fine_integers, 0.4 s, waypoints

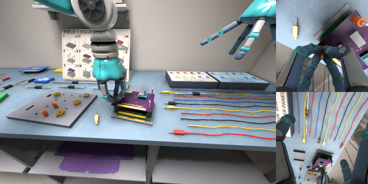R 469 -302 205, -1 13 -99, -81 58 9, 116, tips 0 -65 123, 95 0 110, 0 65 123, -96 0 108. L 399 78 85, 0 1 -100, 97 -25 0, 6, tips 0 10 123, 11 0 123, 0 -10 123, -9 0 123. Base. Head 0 34. Camera 165 0 267, 82 0 -57, 0 -100 0
46930,-30203,20520,-14000,27534,1922,11637,0,-6474,12332,9470,0,10995,0,6502,12335,-9644,0,10839,39921,7813,8470,-24755,-19261,-31,639,0,1001,12259,1061,0,12292,0,-978,12255,-927,0,12264,0,0,0,22,6000

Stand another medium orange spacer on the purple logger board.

46929,-30201,20525,-14000,27533,1920,11591,0,-6486,12317,9679,0,10789,0,6542,12314,-9645,0,10858,39920,7812,8230,-24762,-19269,-44,1267,0,1396,12297,1446,0,12337,0,-1370,12307,-1321,0,12318,2,2,-4,29,6000
